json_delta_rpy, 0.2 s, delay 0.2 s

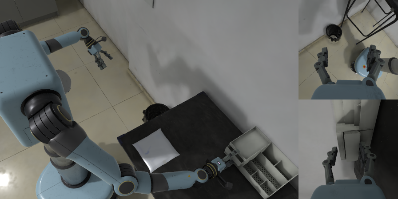R 664 -556 84, 98 2 -22, -22 0 -98, 63. L 463 323 11, 31 -67 -68, -71 -64 30, 104. Camera 59 -737 1185, 33 48 -81, 84 -54 2

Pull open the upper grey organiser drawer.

{"right": {"position": {"x": -3.8, "y": 0.0, "z": 0.5}, "grip": 0.60}}
